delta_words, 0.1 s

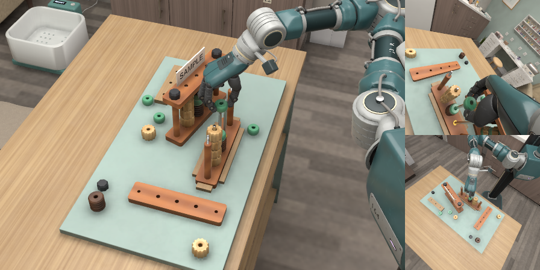R 41 868 938, 0 100 0, -98 0 -21, 27, tips 15 22 124, 23 64 126, 6 64 125, -10 42 56, -22 42 51. Base. Camera 1064, 0 72 69, 100 0 0

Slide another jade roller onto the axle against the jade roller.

R down 1 near 1 tipaway 0 close 15t501509499i499494498m500496499r500499500l500500500 B500500500
